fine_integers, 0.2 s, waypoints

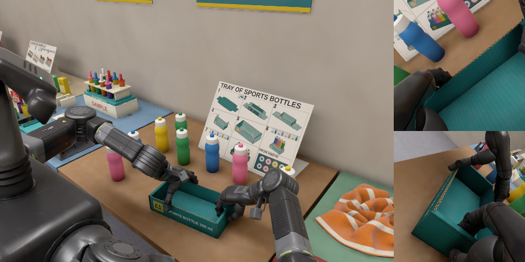R 474 -145 30, 1 20 -98, -11 97 20, 6, tips 15 41 123, 23 62 124, 6 63 124, -10 43 55, -22 42 51. L 452 18 45, 0 0 -100, -100 -6 0, 96, tips 14 24 116, 20 -121 115, 4 -118 119, -13 -117 116, -28 -110 98. Base. Camera -103 -510 699, 68 56 -48, 61 -79 -4
47362,-14540,3043,-1666,31003,3130,643,1489,4118,12283,2348,6244,12417,628,6277,12398,-975,4276,5527,-2200,4179,5076,45212,1817,4527,22790,-21550,11,9600,1437,2437,11578,2035,-12062,11482,389,-11762,11878,-1294,-11653,11647,-2825,-11043,9808,0,0,0

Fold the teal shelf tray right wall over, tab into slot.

47095,-14556,1229,-1663,31334,2857,391,1563,4404,12164,2319,6131,12405,528,6275,12408,-989,4298,5640,-2168,4180,5085,45250,1764,4557,22784,-21563,-3,9600,1507,2370,11629,2045,-12006,11513,414,-11626,11964,-1235,-11462,11699,-2826,-11064,9770,-10,-9,3
